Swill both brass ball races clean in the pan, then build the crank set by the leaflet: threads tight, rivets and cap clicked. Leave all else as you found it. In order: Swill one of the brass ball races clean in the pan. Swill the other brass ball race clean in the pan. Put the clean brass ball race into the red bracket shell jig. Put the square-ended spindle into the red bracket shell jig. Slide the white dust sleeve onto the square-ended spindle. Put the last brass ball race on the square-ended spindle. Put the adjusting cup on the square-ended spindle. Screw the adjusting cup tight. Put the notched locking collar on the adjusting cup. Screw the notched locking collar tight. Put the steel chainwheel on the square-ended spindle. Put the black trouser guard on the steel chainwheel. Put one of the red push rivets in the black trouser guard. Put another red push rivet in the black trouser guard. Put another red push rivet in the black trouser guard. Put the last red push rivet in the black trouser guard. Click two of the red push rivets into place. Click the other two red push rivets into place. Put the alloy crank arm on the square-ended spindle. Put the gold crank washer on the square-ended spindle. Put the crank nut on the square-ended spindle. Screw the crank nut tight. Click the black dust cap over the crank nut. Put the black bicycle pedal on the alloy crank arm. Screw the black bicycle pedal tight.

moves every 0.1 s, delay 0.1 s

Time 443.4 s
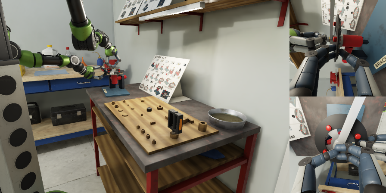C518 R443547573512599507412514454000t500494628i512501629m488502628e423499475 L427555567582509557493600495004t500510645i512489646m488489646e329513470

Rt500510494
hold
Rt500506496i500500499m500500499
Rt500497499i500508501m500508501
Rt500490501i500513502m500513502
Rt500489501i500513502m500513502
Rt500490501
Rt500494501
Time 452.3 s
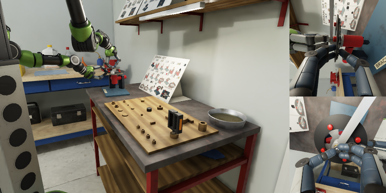C518 R442547573512599508421514440004t500487630i512508631m488508631e424501472 L427554567582508557493600495004t500510645i512489646m488489646e330513470

Rt500506497i500497498m500497498
Rt500506497i500496498
Rm500496498
Rt500507496i500495497m500495497
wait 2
Rt500508495i500494496
R499500498t500509495m500494496
hold
Rt500510494i500493496m500493496
hold
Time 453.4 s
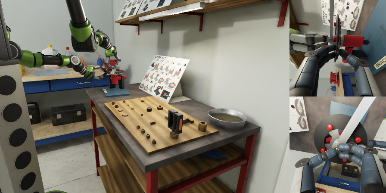C518 R442547573512599509421514440004t500488630i512509631m488509631e424501471 L427554567582509557493600495004t500510645i512489646m488489646e330513470

hold
Rt500511493i500492495m500492495
hold
Rt500512492i500491495m500491495
hold
Rt500513491i500490494m500490494
hold
Rt500514491i500489494m500489494
hold
Rt500515490i500489493m500489493
hold
Rt500516489i500488493m500488493
hold
Rt500517488i500487492m500487492
hold
Rt500518487i500486491m500486491
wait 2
R499499499500506500500
R499499499500511500500
R499499499500516500500
R499499500500517500500
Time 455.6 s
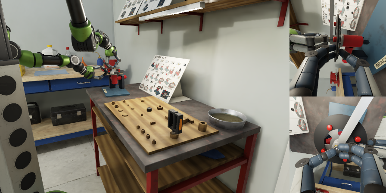C518 R442547573512599507416514448004t500488630i512509631m488509631e424500473 L427554567582508557493600495004t500510645i512489646m488489646e329513470

R499499500500513500500
R499499500500508500500
R499499499
hold
hold
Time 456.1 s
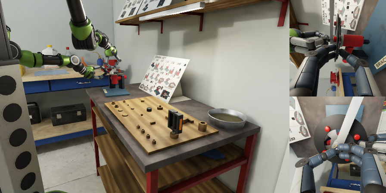C518 R442547573513599506411514457004t500488630i512508631m488509631e423498476 L427554567582508557493600495004t500510645i512489646m488489646e330513470

hold
R499499500501506500500
R499499500501511500500
R498499500500515500500
R498499500500515500500
R499499500500511500500
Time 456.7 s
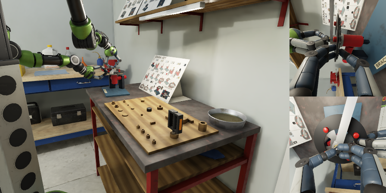C518 R442547573513599504406514469004t500488630i512508631m488510631e422496479 L427554567582509557493600495004t500510645i512489646m488489646e330513470

hold
R499499499
hold
hold
R498499499500505500500
R498499499500509500500
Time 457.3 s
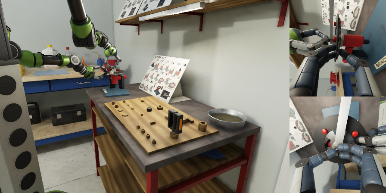C518 R442547573514599504405514473004t500488630i512508631m488510631e422495480 L427554567582508557493600495004t500510645i512489646m488489646e329513470

R498499500500512500500
R498499500500512500500
R499499500500509500500
R499499499
R499499499500503500500t500519486i500489492
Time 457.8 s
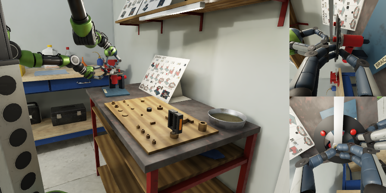C518 R442547573514599502402514486004t500488630i512506631m488511631e422493483 L427554567582509557493600495004t500510645i512489646m488489646e329513470

hold
hold
hold
R500499499500500500500
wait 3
Rt500512492i500494496m500490494
Rt500502499i500499499m500498499
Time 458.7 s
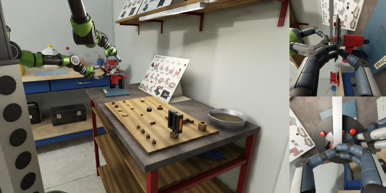C518 R442547573514599502402514487004t500488630i512506630m488511631e422493483 L427554567582509557493600495004t500510645i512489646m488489646e329513470

Rt500499500i500501500m500501500
Rt500497500i500503500m500503500
Rt500496500i500505500m500504500
Rt500494500i500509500m500505500
Rt500496500i500510500
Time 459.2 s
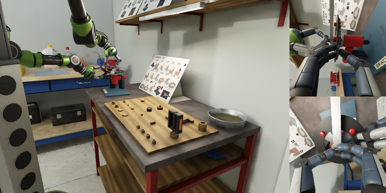C518 R442547573514599502402514487010t500484630i512509630m488514631e422492483 L427554567582508557493600495004t500510645i512489646m488489646e330513470

Rt500499500i500506501m500502500
Rt500501500
hold
Ri500499500
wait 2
R500500498500478500500
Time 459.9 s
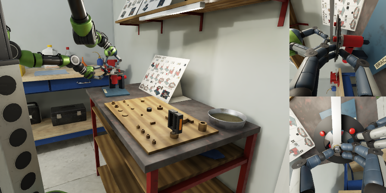C518 R442547573514599502402514487016t500483630i512516631m488516631e422492484 L427554567582508557493600495004t500510645i512489646m488489646e329513470

R500500498500460500500t500505500i500495500m500495500
R501499497500460500500
R501498498501475500500t500505500i500495500m500494500
Rt500499500i500494500m500494500
Ri500494500m500494500
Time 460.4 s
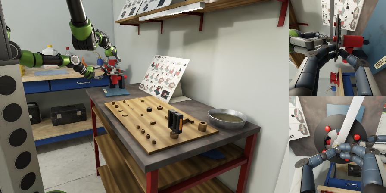C518 R442547573512599507414514451006t500487630i512510631m488510631e423499474 L427554566582508557493600495004t500510645i512489646m488489646e330513470

Ri500494499m500494499
Rt500504498i500499498m500499498
Rt500510495i500495496m500495496
Rt500515490i500491493m500491493
Rt500518487i500487491m500487491
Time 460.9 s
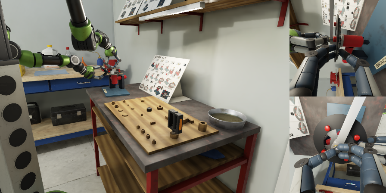C518 R442548573512599507414514450004t500487629i512508631m488508631e423499474 L427554567582508557493600495004t500510645i512489646m488489646e330513470

Rt500517488
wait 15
R500499499500504500500
R499499499500508500500
R499499499500512500500
R499499499500513500500 Lm500508497
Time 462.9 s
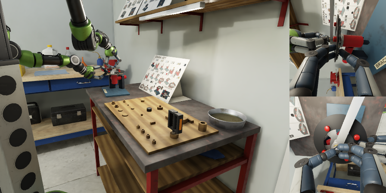C518 R442548573512599506412514455004t500487629i512508631m488508631e423498476 L427554567582508557493600495004t500510645i512489646m488489646e330513470

R499499499500513500500
R499499499500513500500
R499499499500510500500
hold
hold
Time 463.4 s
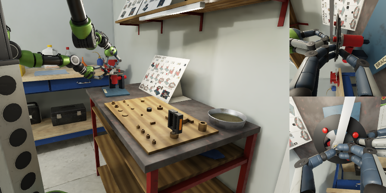C518 R442548573513599504406514469004t500487629i512507631m488509631e422496479 L427554567582509557493600495004t500510645i512489646m488489646e330513470

hold
hold
Rt500510494i500494496m500492496
Rt500501500i500499500m500499500
Rt500498500i500502500m500501500
Rt500497500i500503500m500503500
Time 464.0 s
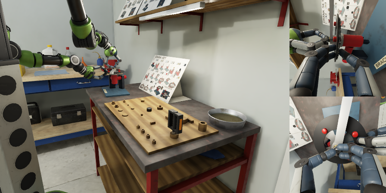C518 R442547573513599504405514471004t500487629i512507631m488510631e422496479 L427554567582509557493600495004t500510645i512489646m488489646e329513470

Rt500496500i500505500m500504500
Rt500494500i500510500m500507500
R500499499t500497500i500508500
hold
hold
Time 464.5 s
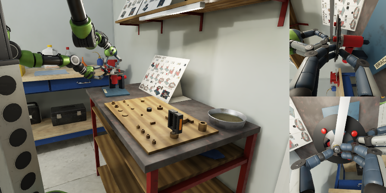C518 R442548573513599504405514471018t500481629i512517631m488516631e422496479 L427554567582508557493600495004t500510645i512489646m488489646e330513470

hold
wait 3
R501500499499496504500
R502500499498493507500
R503502500496490510500
R503503500496489510500t500504500i500496500m500496500
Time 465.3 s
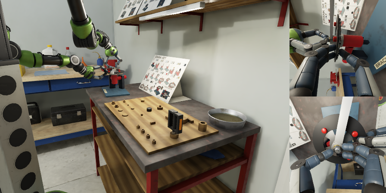C518 R442548573507600503407508465019t500481629i512518631m488517631e424496479 L427554567582508557493600495004t500510645i512489646m488489646e330513470

Rt500505500i500495500m500495500
Rt500505500i500495500m500495500
Rt500500501i500495500m500495500
Rt500499500i500495500m500495500
Ri500500499m500495500
